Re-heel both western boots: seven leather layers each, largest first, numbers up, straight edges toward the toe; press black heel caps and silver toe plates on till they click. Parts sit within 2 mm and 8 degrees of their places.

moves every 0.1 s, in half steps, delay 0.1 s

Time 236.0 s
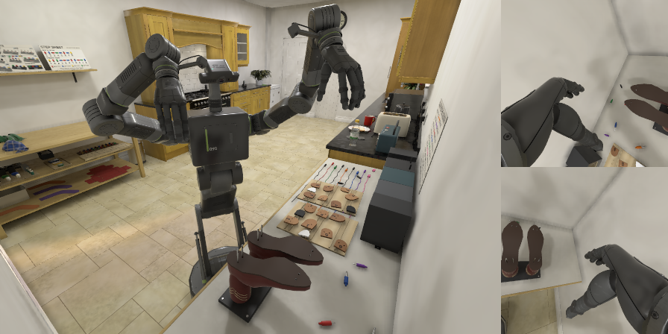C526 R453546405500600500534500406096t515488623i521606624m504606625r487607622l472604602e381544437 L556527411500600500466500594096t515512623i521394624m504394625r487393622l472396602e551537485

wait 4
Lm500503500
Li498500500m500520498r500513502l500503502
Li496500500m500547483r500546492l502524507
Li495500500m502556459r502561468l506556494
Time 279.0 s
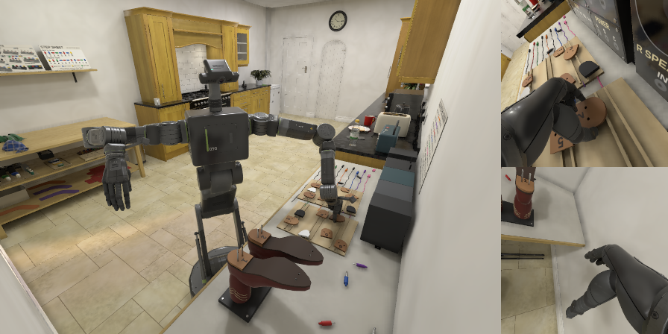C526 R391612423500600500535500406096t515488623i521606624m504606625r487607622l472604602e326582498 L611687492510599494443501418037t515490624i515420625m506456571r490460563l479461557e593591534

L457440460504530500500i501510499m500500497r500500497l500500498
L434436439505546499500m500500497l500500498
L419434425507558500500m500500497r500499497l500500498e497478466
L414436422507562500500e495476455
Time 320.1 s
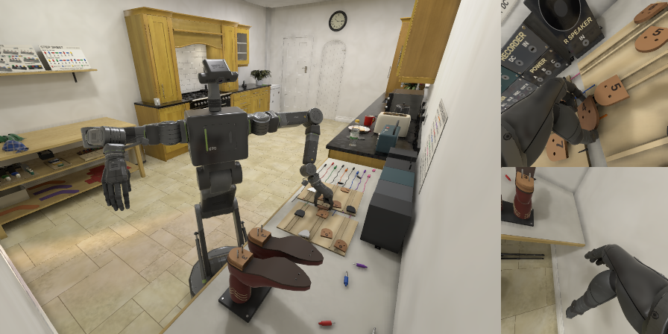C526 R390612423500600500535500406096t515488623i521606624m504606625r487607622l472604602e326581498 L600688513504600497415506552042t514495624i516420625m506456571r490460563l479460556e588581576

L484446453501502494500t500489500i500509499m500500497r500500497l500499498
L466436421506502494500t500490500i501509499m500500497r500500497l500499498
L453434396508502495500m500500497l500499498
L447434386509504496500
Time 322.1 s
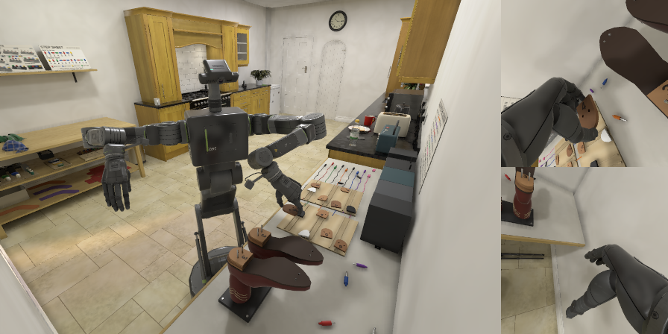C526 R390612423500600500535500406096t515488623i521606624m504606625r487607622l472604602e326581498 L534625424521595524421502561040t514492624i515418625m506455563r490458556l478458551e562564480

L394500436508504495500
L407508446507502497500
L436524466504502498500e423534469
L472538485e464544483
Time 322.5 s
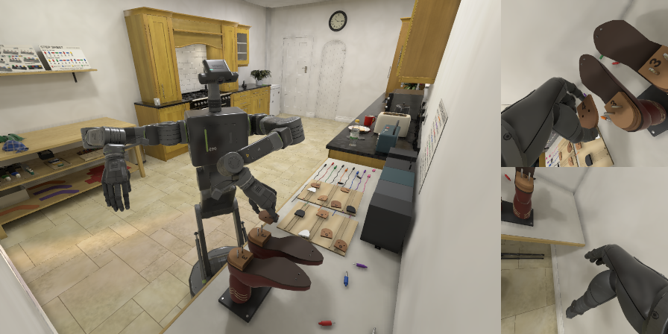C526 R390612423500600500535500406096t515488623i521606624m504606625r487607622l472604602e326581498 L511624410524593530422500562040t514492624i515418625m506455563r490458556l478458551e537566466

L498528496e491532495
L504510500499500502500
hold
Lt499490500r500499500
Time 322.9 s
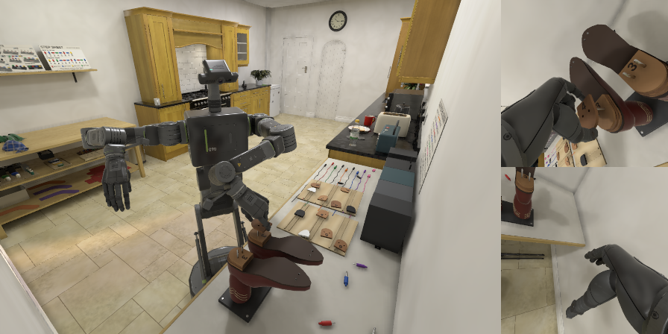C526 R391612423500600500535500406096t515488623i521606624m504606625r487607622l472604602e326582498 L508630408524592530422500563040t514492624i515418625m506455563r490458556l478458551e532572464

hold
hold
hold
L504500505
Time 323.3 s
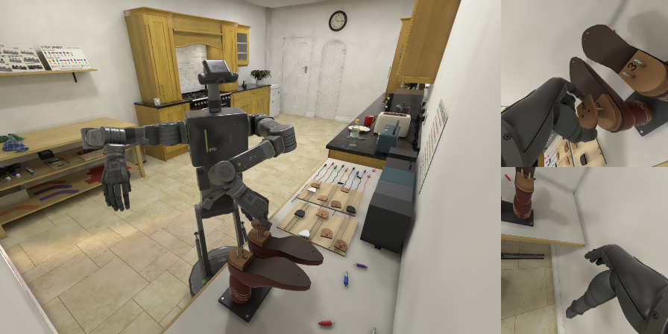C526 R390612423500600500535500406096t515488623i521606624m504606625r487607622l472604602e326582498 L507629408524592530422500563040t512492625i515418625m506455563r490457556l478458551e532572464

hold
hold
hold
L500496500498494499500t502490500
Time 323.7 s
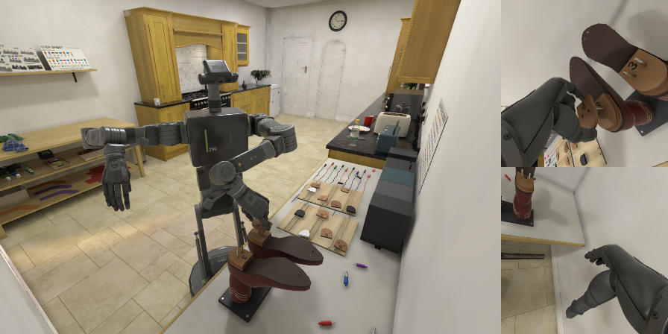C526 R391612423500600500535500406096t515488623i521606624m504606625r487607622l472604602e326582498 L508629408524592530422500563040t512492625i515418625m506455563r490457556l478458551e533572465

L499494497496486500500
L499492495496484500500
L499492495497484501500
L499496497497490501500
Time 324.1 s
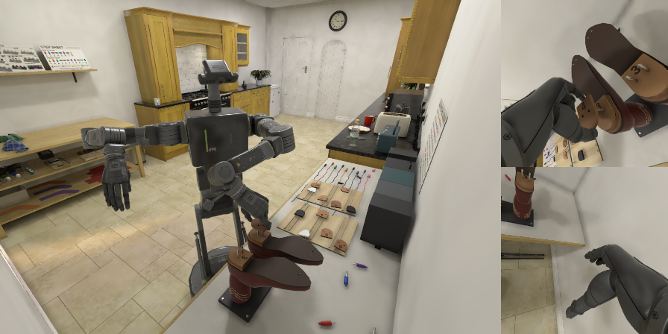C526 R391612423500600500535500406096t515488623i521606624m504606625r487607622l472604602e326582498 L507628407522593530417502555040t513492625i515418625m506455563r490457556l478458551e529573464

L502498501
hold
hold
hold
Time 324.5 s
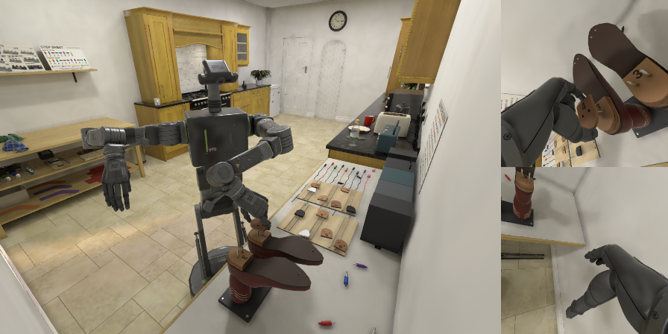C526 R391612423500600500535500406096t515488623i521606624m504606625r487607622l472604602e326582498 L507628407521593530415502553040t513492625i515418625m506455563r490457556l478458551e529573464

L502500501
L503502502502500501500
L503508502
L502514501
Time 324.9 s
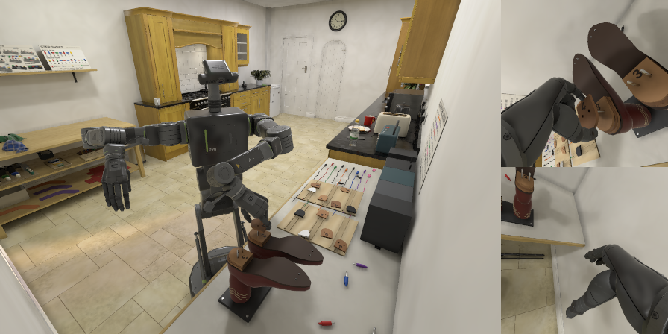C526 R391612423500600500535500406096t515488623i521606624m504606625r487607622l472604602e326582498 L507629407520593530415501553040t513492625i515418625m506455563r490457556l478458551e529573464

L502522501
L502530501
Re501500503 L502530504e497530498
L501524503e497534498
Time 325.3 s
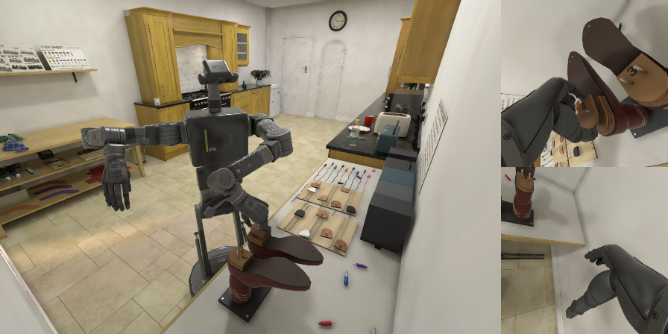C526 R391612423500600500535500406096t515488623i521606624m504606625r487607622l472604602e326582498 L507634406520593531415501553040t513492625i515418625m506455563r490457556l478458551e529576463

L503514502t500490499e498520499
hold
hold
hold
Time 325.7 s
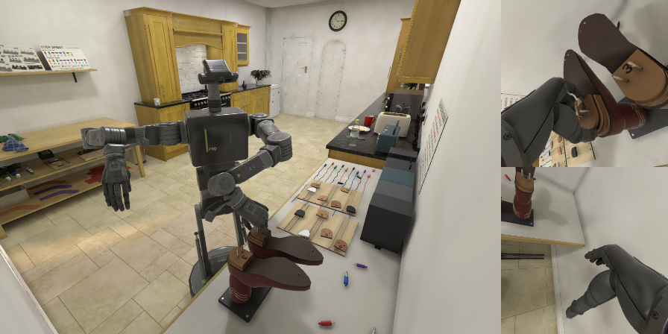C526 R391612423500600500535500406096t515488623i521606624m504606625r487607622l472604602e326582498 L507637406520593531415501553040t513492624i515418625m506455563r490457556l478458551e529580463

hold
Lt500495500i500504500
L501500503t501500500i500501500
Lt500501500i500499500
L502494501t500502500i500498500
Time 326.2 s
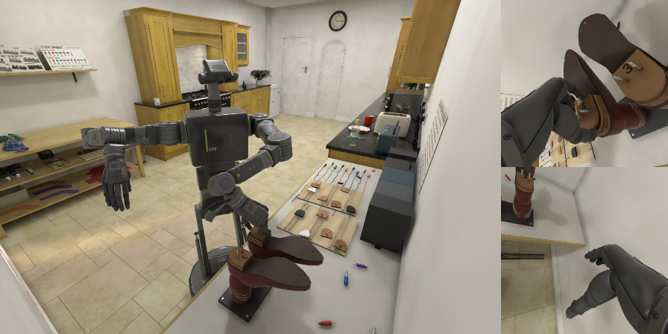C526 R391612423500600500535500406096t515488623i521606624m504606625r487607622l472604602e326582498 L507637406520593530415501553041t513492624i515417625m506455563r490457556l478458551e529580463

L502468501t500502500i500498500
L506442506500502500500t500503500i500497500
L525426524499508502500t501504500i500493500m500501504r500502503l500502502e542446512
L550428545499516506500t501503500i500494500m500502507r500503504l501503503e584420532
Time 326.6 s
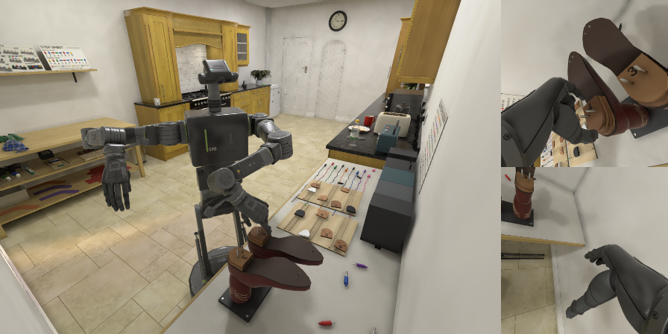C526 R391612423500600500535500406096t515488623i521606624m504606625r487607622l472604602e326582498 L507632407521593530415501553045t513495624i515415625m506455563r490457556l478458551e530577464

L580452569500522512500t501501500m500502508r500502506l501502506e622436553
L600478589501528514500t501500500m500500506l500500504e647466578
L610490597501532514500m500499504r500500503l500500503e651486599
L610494600501532514500m500499503r500500502l500500502e642496617
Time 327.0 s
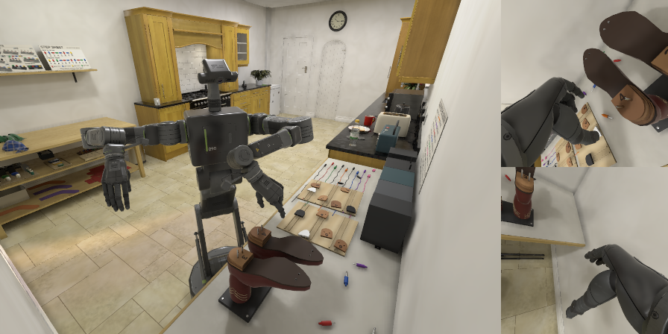C526 R391612423500600500535500406096t515488623i521606624m504606625r487607622l472604602e326581498 L522621419519595526425497566049t514497624i515409625m506457571r490460562l479461556e554565474

L606494599501532514500r500500502e629502635
L604494598499534513500r500500502l500500502e614508651
L603494600500534512500r500500502
L603494600499532513500
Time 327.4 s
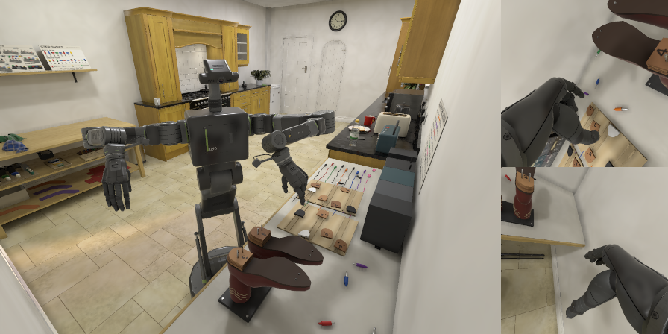C526 R391612423500600500535500406096t515488623i521606624m504606625r487607622l472604602e326582498 L544620439515597521443491582049t515497624i515409625m506456574r490460564l478461558e582565502

L605494601497532512500
L602494602498532511500
L599494602498534511500
L599494602497534510500
